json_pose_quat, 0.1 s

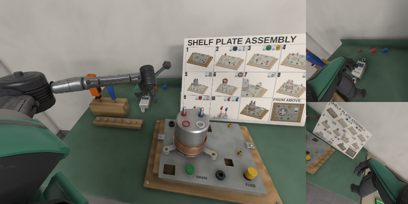R 430 -333 332, 0 0 -100, 94 34 0, 31, tips 15 24 124, 24 70 126, 6 70 125, -10 40 66, -22 39 59. L 536 377 93, 26 -8 -96, -31 -95 -1, 72, tips 15 -4 124, 21 -90 125, 4 -91 125, -12 -91 121, -27 -93 108. Base. Head 34 33. Camera 136 50 490, 61 47 -64, 56 -83 -8
{"right": {"position": [0.430, -0.333, 0.332], "rotation": [0.001, 0.575, 0.818, -0.001], "gripper": 0.031, "thumb": [0.015, 0.024, 0.124], "index": [0.024, 0.070, 0.126], "middle": [0.006, 0.070, 0.125], "ring": [-0.010, 0.040, 0.066], "little": [-0.022, 0.039, 0.059]}, "left": {"position": [0.536, 0.377, 0.093], "rotation": [0.018, 0.978, -0.156, 0.135], "gripper": 0.072, "thumb": [0.015, -0.004, 0.124], "index": [0.021, -0.090, 0.125], "middle": [0.004, -0.091, 0.125], "ring": [-0.012, -0.091, 0.121], "little": [-0.027, -0.093, 0.108]}, "base": [0.000, 0.000, 0.000], "head": [0.600, 0.579]}

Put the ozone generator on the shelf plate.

{"right": {"position": [0.431, -0.333, 0.332], "thumb": [0.015, 0.023, 0.124], "little": [-0.021, 0.039, 0.059]}, "left": {"position": [0.542, 0.390, 0.089], "rotation": [0.003, 0.991, -0.079, 0.108], "thumb": [0.015, -0.003, 0.124], "ring": [-0.013, -0.091, 0.121]}}
